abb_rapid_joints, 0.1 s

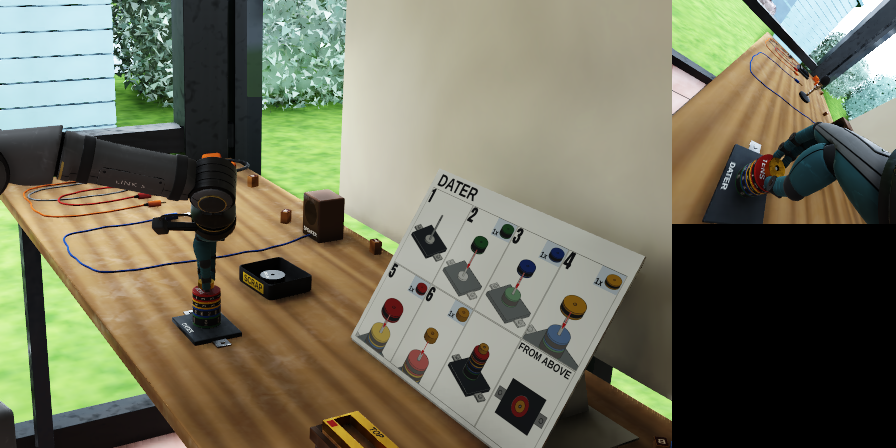R joints 56 25 26 81 28 74 -92, 468 -177 886, 0 0 -100, 62 79 0, 21, tips 13 21 105, 20 56 106, 5 55 106. Torso joints 370. Base. Camera -360 -1284 1459, 67 67 -33, 71 -70 4
MoveAbsJ [56.5,25.0,25.6,81.2,27.5,74.5,-92.4], vmax, fine, tool0;
g_MoveTo 21.3;
Set_thumb [12.9,21.3,104.8];
Set_index [20.1,55.6,105.9];
Set_middle [5.5,54.7,105.7];
Set_torso [369.6];
Set_base [0.0,0.0,0.0];

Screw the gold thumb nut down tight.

MoveAbsJ [56.8,15.3,23.2,93.5,32.2,59.8,-79.1], vmax, fine, tool0;
g_MoveTo 4.4;
Set_thumb [13.9,35.3,101.8];
Set_index [19.1,47.6,103.9];
Set_middle [5.5,50.7,103.7];
Set_base [0.1,-0.1,0.0];
